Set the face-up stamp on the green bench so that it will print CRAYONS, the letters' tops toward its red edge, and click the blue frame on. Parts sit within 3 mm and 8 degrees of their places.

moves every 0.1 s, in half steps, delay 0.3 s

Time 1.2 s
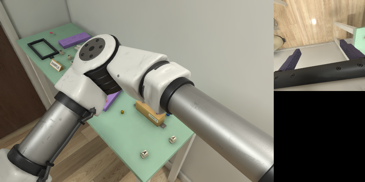C545 R543600251500600500428500570110e486555320

hold
B502502505
B507508518
B514517536
B521525553
B525531563
B527533567
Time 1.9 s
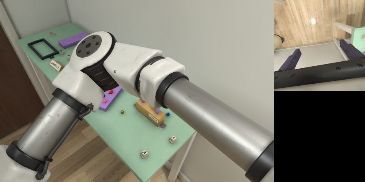C545 R540600260500600500425500566110e480555328

B525531565
B522527557
B516520543
B509511524
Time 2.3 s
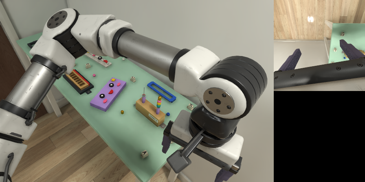C545 R524600306500600500413500550110e455555357

hold
hold
hold
hold
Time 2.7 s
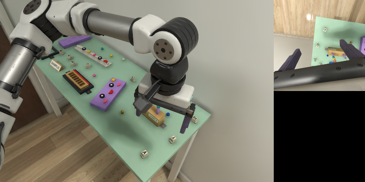C545 R516600319501600500410501544110e441555368

hold
hold
hold
R505510506500490500500
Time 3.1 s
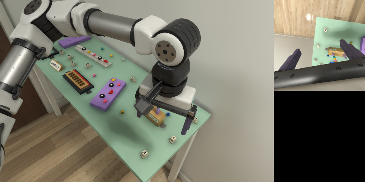C545 R517600318500600500411500545110e442555367

R513522513499478502460
R522536520497460500460
R529546525497448500460
R534554529497434500500
R538558532494426501460
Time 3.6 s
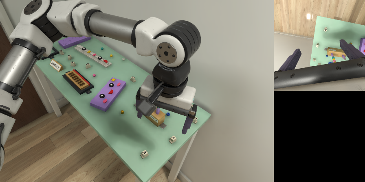C545 R519603320500600500407500536110e442556368

R540556533496420499460
R539554535496418499460
R539550535497418498460
R539550535495418496460
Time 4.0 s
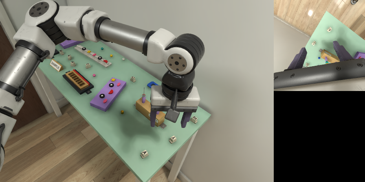C545 R526614326500600496401500490070e444558368

R540546536496418495500
R540544536498418496500
R542542537498418496500
R542542537498416496500
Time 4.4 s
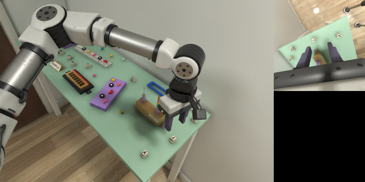C545 R534624333504600494422500438031e447561368

R545540540499416494500
R545538543501418493500
R547536544501418493500
R549536548502418494500
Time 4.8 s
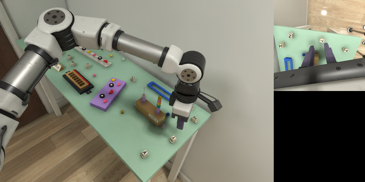C545 R542632340509600497468500405027e451562367

R550536549502420494500
R552534550504422495500
R547530547504432495500
R541526539502444497500
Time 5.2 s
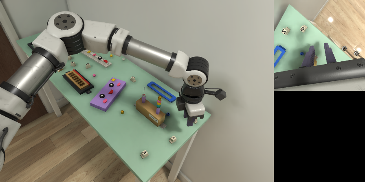C545 R552640350513599503524500403027e458564364

R526524528502462497500
R515522517501476498500
R507514508501488498500
hold
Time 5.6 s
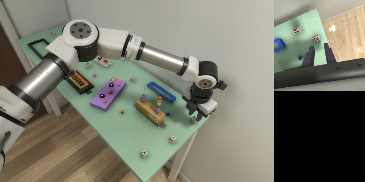C545 R561646358512599510564500423027e466568361

hold
hold
hold
R502502504
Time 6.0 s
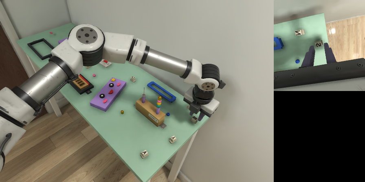C545 R562648360512599512570500428027e467569360

R502508507
R501516506
R500522503
R500526500
R500526500500500500473
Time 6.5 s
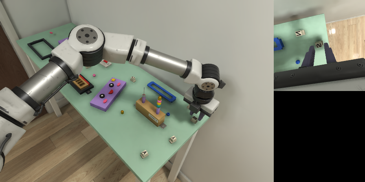C545 R563650361512599512570500428027e467570360

R500518500
hold
hold
hold
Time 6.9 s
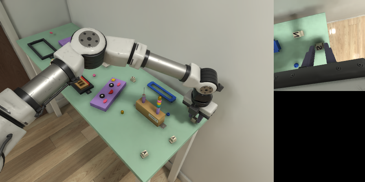C545 R563654361512599512570500428027e468573360

hold
R500496500
R500482500
R499464502
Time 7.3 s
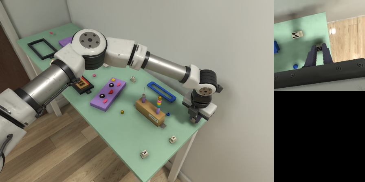C545 R563654361512599512570500428017e468573360

R491440505
R478424516501498498500e471450505
R449428536501492498500e444444517
R420448557500484497500e420450529
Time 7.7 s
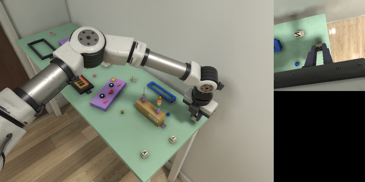C545 R562646361513598512570500428017e467569361

R398474570500474497500e400476541
R389490571500466497500e393492541
R383498569501462498500e391510540
R382498568501458498500e390506531
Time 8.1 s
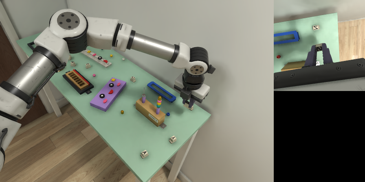C545 R548637371513598514576499436017e452560366

R380500567501456498500e391496520
R380500564501454498500e392506515
R378500560501452498500e394508509
R376500558501452498500
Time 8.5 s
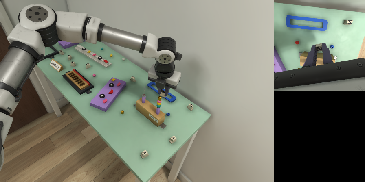C545 R525636385511598518591498460017e430560372

R375500557502452497500e401492491
R376500556504450498500e401512491
R376500553503450500500e406514488
R376500553503450500500
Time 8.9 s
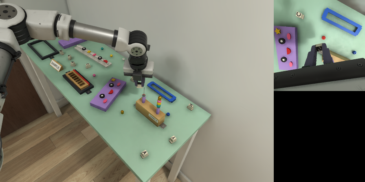C545 R497636398505597523600496496017e409560372

R373500553503452500500
R371500552503454500500
R371500552503454500500
R372500550503456500500
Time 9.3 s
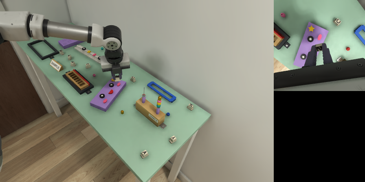C545 R475636408499597525597495526017e390561369

R374500549504458501500
R374500549504462501500
R376502548503468500500
R381506549502476501500
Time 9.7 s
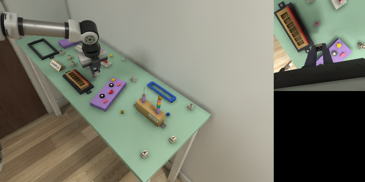C545 R446636419491596526582493556017e376560362

R400518541502486501500
R423526531
R455532519
R480528510
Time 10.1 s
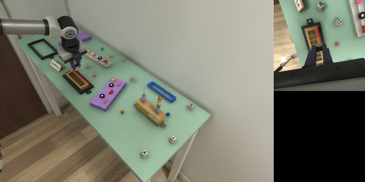C545 R426638428487596525573493567017e366561356

R495520504
hold
hold
hold
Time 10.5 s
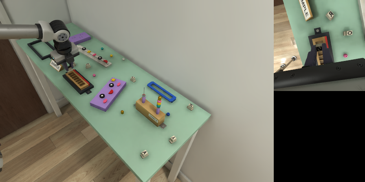C545 R420643430487596525573492568017e364564355

hold
R499514504
R498526509
R499528507500502500500
R500518503
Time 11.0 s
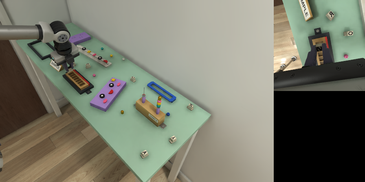C545 R420644431487596525573492568017e364565355

R501512493
R499510489
R499510494491500498500
R500510500481500498500
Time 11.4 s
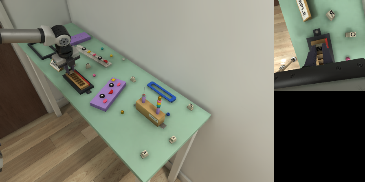C545 R420648431487596525574492567017e364567356

R500512503478500498500
R500510503484500498500
R500506503491500498500
hold
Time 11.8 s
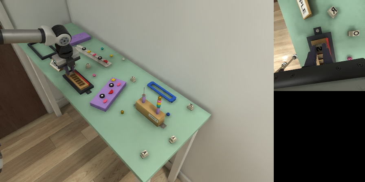C545 R419650431488598517574498567017e366569358

hold
hold
R500500500500500500510
R500500500500500500506
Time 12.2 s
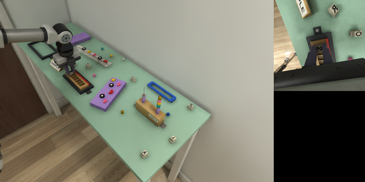C545 R420651431489599513574500567017e367571359

hold
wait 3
R499490502
R500474503
R515460497502504501500
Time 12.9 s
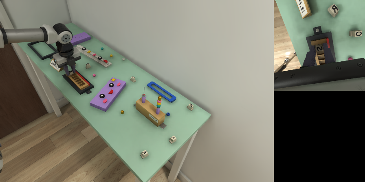C545 R420651431489599513574500567023e367570359

R544458489502512501500
R577466479503522502505
R605480472503528502500
R623492469505534504500
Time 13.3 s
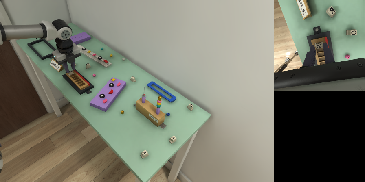C545 R423645430489598514576500565023e368567359

R629498468505536504500
R631500468505538504500
R631500468506540502500
R631500468506544502500
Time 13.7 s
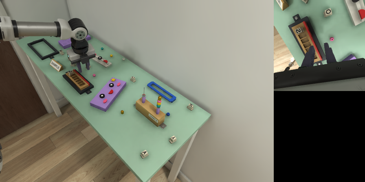C545 R449642424490597520590500544028e378564364

R631500468507544501500
R633500466507544501500
R632500463507544501500
R632500460507546501500
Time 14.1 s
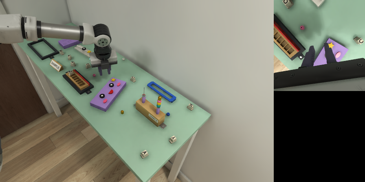C545 R472642418494596526598500519028e393565371

R630500459507546498500
R631500458507546498500
R631500455507546498500
R630500449507544498500
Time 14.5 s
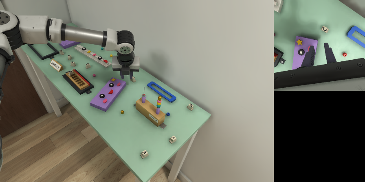C545 R498642410503595531599501488028e410566374

R627500447508544496500
R624498442506542495500
R622498437506540495500
R620500433505538496500
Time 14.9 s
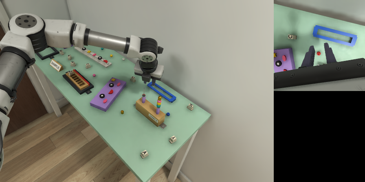C545 R527642399516593533589501455028e427569375

R615502430505536496500
R601508434504532495500
R584514441504526495500
R559522457502518497500
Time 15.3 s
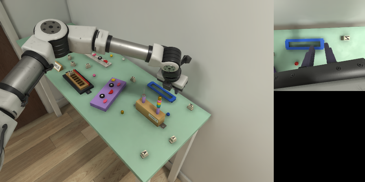C545 R548642387525592531577501436028e444573372

R534526476501512498500
R515522491
hold
hold
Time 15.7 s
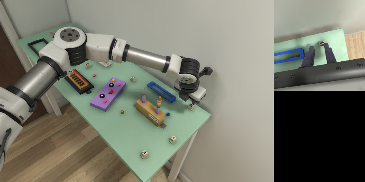C545 R561645378531591528567501426028e454576369

hold
R500514503498498499500
R501530506498494499500
R499538504
R502530501500498500472
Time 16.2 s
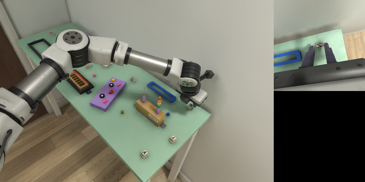C545 R562647377531591528566500425028e454578369

R500516500
R500506500
hold
hold
